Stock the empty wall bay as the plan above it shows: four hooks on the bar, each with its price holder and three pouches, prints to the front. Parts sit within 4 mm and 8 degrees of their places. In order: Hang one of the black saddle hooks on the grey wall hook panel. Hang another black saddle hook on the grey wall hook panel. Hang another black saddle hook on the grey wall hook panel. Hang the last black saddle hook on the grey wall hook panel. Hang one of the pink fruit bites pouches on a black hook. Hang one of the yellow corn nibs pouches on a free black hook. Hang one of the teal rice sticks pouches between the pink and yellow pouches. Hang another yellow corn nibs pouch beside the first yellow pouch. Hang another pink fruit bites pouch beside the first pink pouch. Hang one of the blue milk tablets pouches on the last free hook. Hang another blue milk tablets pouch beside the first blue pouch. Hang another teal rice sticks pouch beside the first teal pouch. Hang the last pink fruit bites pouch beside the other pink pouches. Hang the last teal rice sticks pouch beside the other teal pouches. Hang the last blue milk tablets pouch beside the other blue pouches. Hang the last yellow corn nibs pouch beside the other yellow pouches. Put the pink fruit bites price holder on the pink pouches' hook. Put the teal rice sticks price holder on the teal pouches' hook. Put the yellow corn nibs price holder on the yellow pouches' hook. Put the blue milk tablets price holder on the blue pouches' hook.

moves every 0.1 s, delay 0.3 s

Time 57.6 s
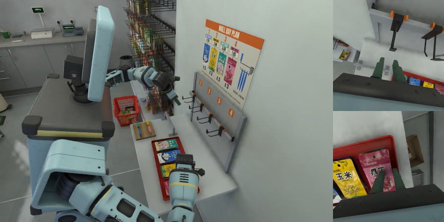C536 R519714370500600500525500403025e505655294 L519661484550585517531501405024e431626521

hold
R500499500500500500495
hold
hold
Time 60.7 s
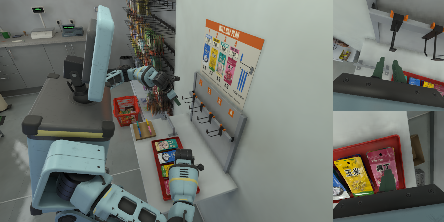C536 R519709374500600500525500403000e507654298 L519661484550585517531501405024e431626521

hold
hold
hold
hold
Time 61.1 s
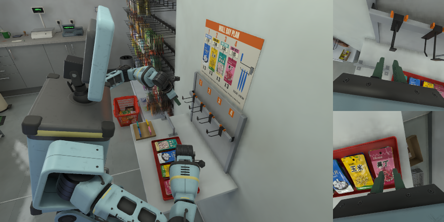C536 R519703373500600500525500403025e508651297 L519661484550585517531501405024e431626521

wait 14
R501503499503501501500
R501508498506502501500
R502514496509503502500
R502517495512503502500
R502517495511503502500
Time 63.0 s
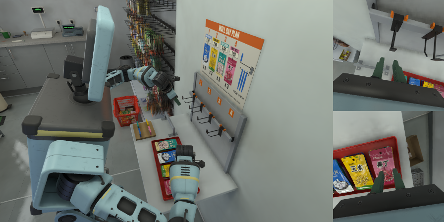C536 R519703373499600501524502403025e507651296 L519661484550585517531501405024e431626521

R501515496508503501500
R501512498504502501500
R501510500
R500507500
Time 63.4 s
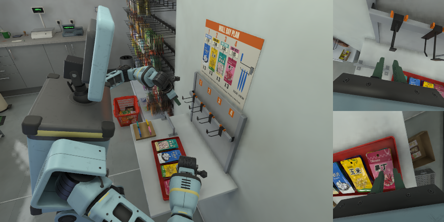C536 R520710371497599516520517403025e502654287 L519661484550585517531501405024e431626521

R500505500
hold
R500501501501500500488
R499500503
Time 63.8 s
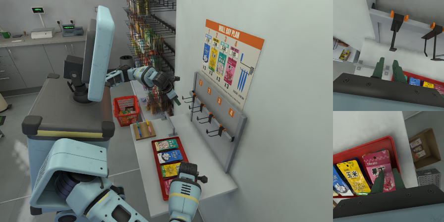C536 R520714371496598520518520404025e500656286 L519661484550585517531501405024e431626521

R499499505500500500490
R499498506
R499498505500500500495
R499498504
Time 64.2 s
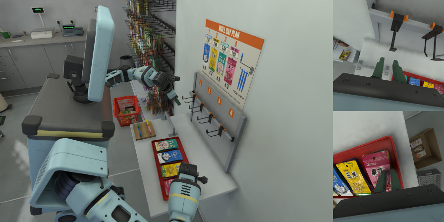C536 R520715371496598521518521404013e500656286 L519661484550585517531501405024e431626521

R500498503
hold
hold
hold
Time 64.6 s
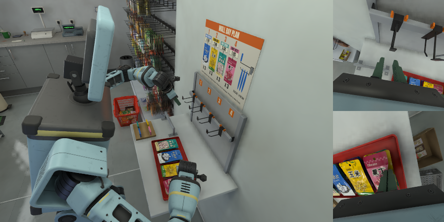C536 R519714374496598521518521404001e501657288 L519661484550585517531501405024e431626521

hold
hold
hold
hold
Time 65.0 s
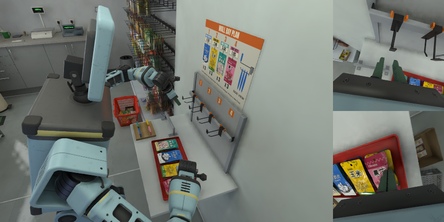C536 R519714374496598521518521404001e501657288 L519661484550585517531501405024e431626521

hold
hold
hold
hold
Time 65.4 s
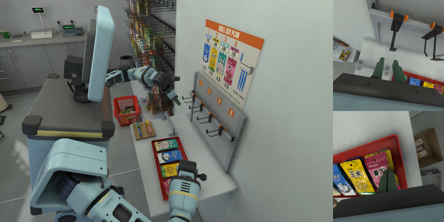C536 R519714374496598521518521404001e501657288 L519661484550585517531501405024e431626521

hold
hold
hold
hold
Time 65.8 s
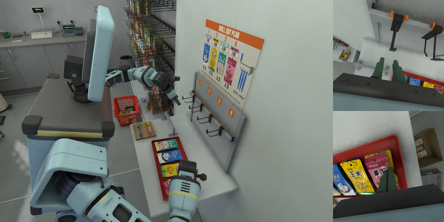C536 R519714374496598521518521404001e501657288 L519661484550585517531501405024e431626521

hold
hold
hold
hold
hold
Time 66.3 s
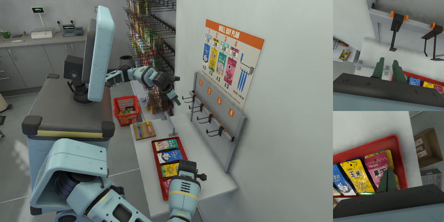C536 R519714374496598521518521404001e501657288 L519661484550585517531501405024e431626521

hold
hold
hold
hold
hold
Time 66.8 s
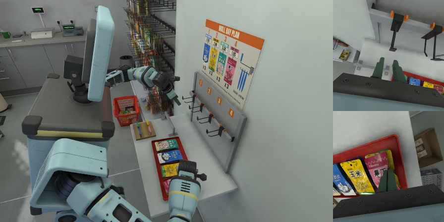C536 R519714374496598521518521404001e501657288 L519661484550585517531501405024e431626521

hold
hold
hold
hold
hold
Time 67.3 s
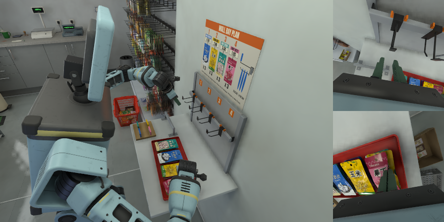C536 R519714374496598521518521404001e501657288 L519661484550585517531501405024e431626521

hold
hold
R499493500 L497491500
R499485500 L494481499
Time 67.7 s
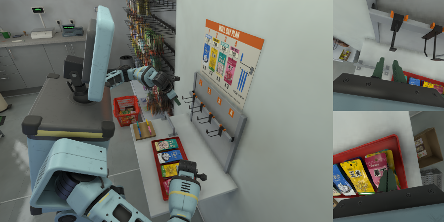C536 R519714374496598521518521404001e501657288 L519661484550585517531501405024e431626521

R500475501501499499500 L490468498
R500470502503498498500 L488462497498497500500
R501469503509496493500 L488466494491489498500
R502471505515493488500 L489476491483479497500
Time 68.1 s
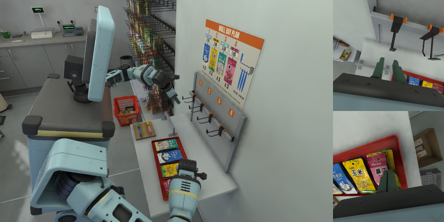C536 R519712374496598521518521404001e501655288 L518658484550585517531501405024e431624521

R502474508520491484500 L491487487476469496500
R503475512522490481500 L494495484471462496500
R502476514523489479500 L495499483469459497500e504504498
R501476516522490478500 L496498483468458498500e504503498
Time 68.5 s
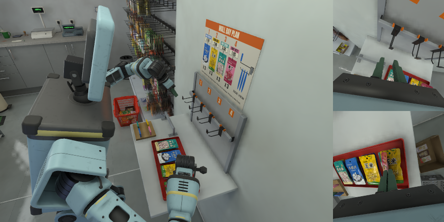C536 R520698375504594533526531409001e500651282 L513643482550585515547488412024e430620521

R499476517521491477500 L496499481468458499500e505505498
R498477519520491476500 L497501480468458500526e506507497
R498477522520492474500 L498500479469458502500
R497478525519493473500 L498500478469458503500
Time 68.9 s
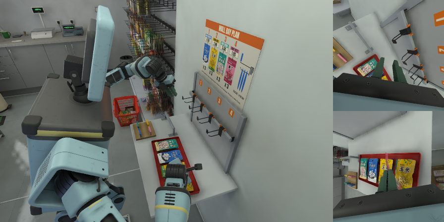C536 R521687381522574563551547428001e492650271 L510641474549587505583456466024e432621521

R495479527518495473500 L499501478469457504500
R494479530517496472500 L500501477469457505500
R493481533516498472500 L501501476469458507500
R493483534514499473500 L502502475469458508500e512507492
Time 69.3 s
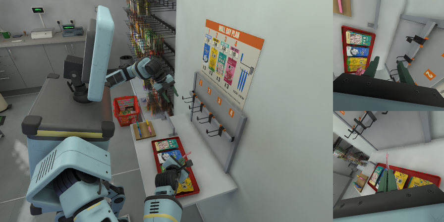C536 R520677390535541584575541449001e485656268 L509641465548588495581459541050e435625519

R494487528510500478500 L503502474470458509500
R495491521507501485500 L503503473470458510500
R498496511503501492500 L504503471470458512500
L505503470470458513500
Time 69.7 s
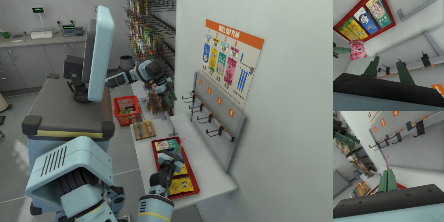C536 R517669404541504591590518459001e477677279 L510642455546587485538496592050e440628516

L506504470470459514500
R500500500 L506504469471459515500
L506504469471459516500
R500499500501500500500 L507504469473462516500e514512483
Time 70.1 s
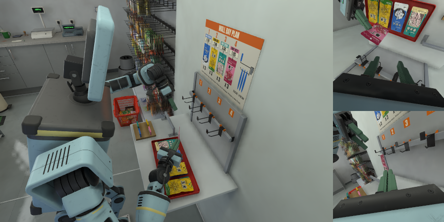C536 R515666410541493591591507459001e473684286 L512643443544586475474539588050e447633510

L506504475478470514500
L504503483485479510500
R500501500 L502502492492489505500
hold
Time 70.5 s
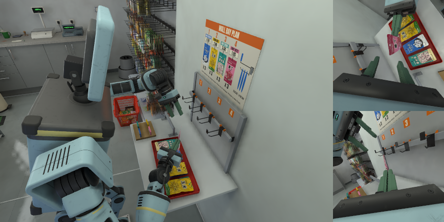C536 R515666410541492591591508459001e472684286 L515645429543583465424554536050e454639503

hold
hold
hold
hold
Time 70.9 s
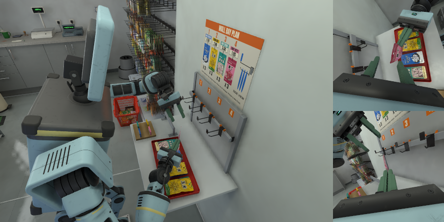C536 R515666410541492591591508459001e472684286 L516646425543582462414550512050e456641500

L501503500500501505500
L503506501500502512500
L506509502499503520500
L508512504499503527500
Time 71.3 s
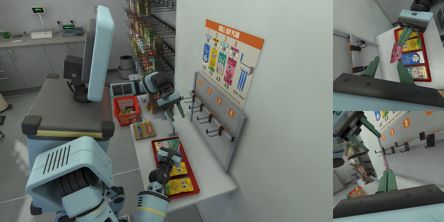C536 R515666410541492591591508459001e472684286 L516646425543582462414550512050e456641500

L508513504500504530500
L507513504500505529500e519480480
L504514501499504524500e514479486
L502516499499502518500e510487488
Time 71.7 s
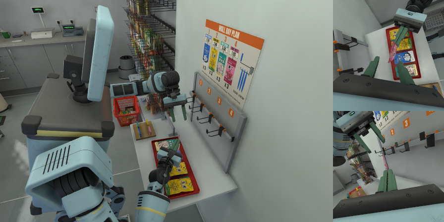C536 R515666410541492591591508459001e472684286 L518650426517590459404525515050e461639494

L499520495500500510500e505501492
L496522491e500509497
L495519491
L497513494500500500460
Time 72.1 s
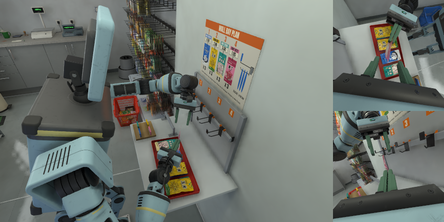C536 R515666410541492591591508459001e472684286 L520656426481589458403489521050e468632487

L499507498500500500460
L500502499500500500460
L500500500
hold
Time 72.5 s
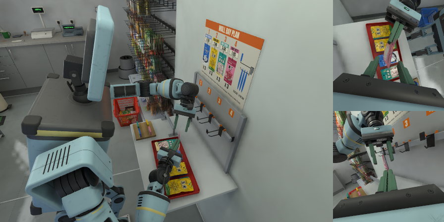C536 R515666410541492591591508459001e472684286 L518664423478588458403486521047e468636486

hold
L500500500500500500495
hold
hold
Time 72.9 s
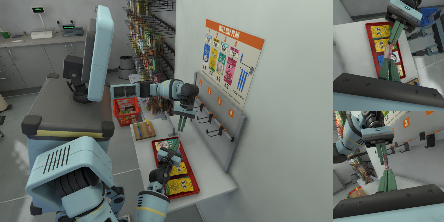C536 R515666410541492591591508459001e472684286 L518664423478588458403486521004e468636486

hold
hold
hold
hold
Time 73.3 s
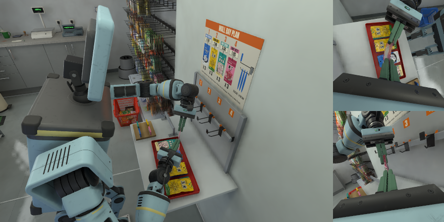C536 R515666410541492591591508459001e472684286 L518664423478588458403486521002e468636486

R500500500500500500529
hold
hold
hold
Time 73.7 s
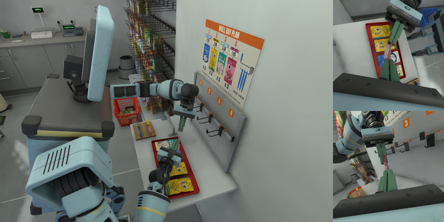C536 R515666410541492591591508459001e472684286 L518664423478588458403486521002e468636486

hold
hold
R499500499 L501500500500499500500
R498500495 L504500498501497500500
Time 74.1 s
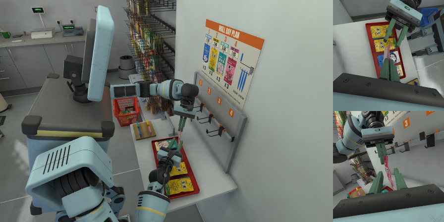C536 R515666410541492591591508459030e472684286 L518664423478588458403486521002e468636486

R496501490 L507500496503493501500
R493501484500500499500 L510500492505488501500
R493499483500501497500 L513501489507483502500
R501496491500503495500 L517501488508478502500
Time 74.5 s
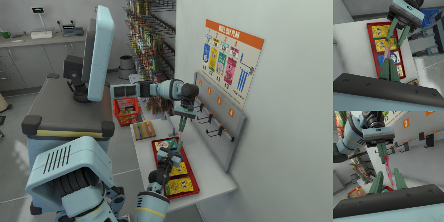C536 R515666408541492591591508459030e472684285 L519664422479589459403485517002e468636486

R508493501500504494500 L519502487508475502500
R511494509500503495500 L519503489508474502500
R510496511 L519502491507474501500
R506498507 L520501493506474500500
